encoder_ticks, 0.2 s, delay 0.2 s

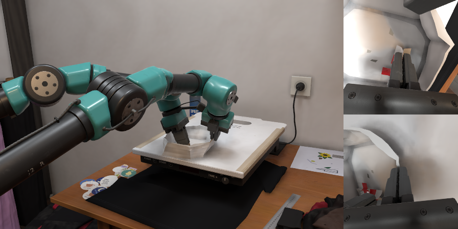R joints -5 67 35 -2 58 -14, 903 -181 192, 33 33 -89, 31 -92 -23, 2. L joints -24 74 38 -4 63 -45, 822 -104 173, 12 -32 -94, -94 -35 0, 2. Camera -8 -841 602, 70 66 -29, 68 -73 -3
1989,2813,2449,2031,2713,1894,2,1776,2886,2481,2001,2760,1535,2

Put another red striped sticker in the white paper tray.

1989,2813,2449,2031,2714,1894,4,1779,2889,2484,2001,2753,1534,26
